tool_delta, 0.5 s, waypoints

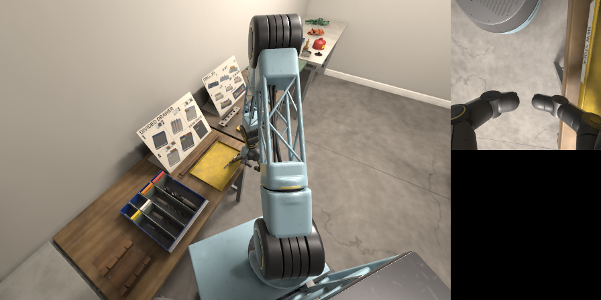R 159 908 606, 15 98 -12, -77 19 61, 16, tips 0 -21 158, 30 125 157, 0 18 160, -30 124 157. Camera 942, 0 78 63, 100 0 0

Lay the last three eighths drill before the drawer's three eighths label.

R500515497501500500501t500500500i500499500m500501500r500501500
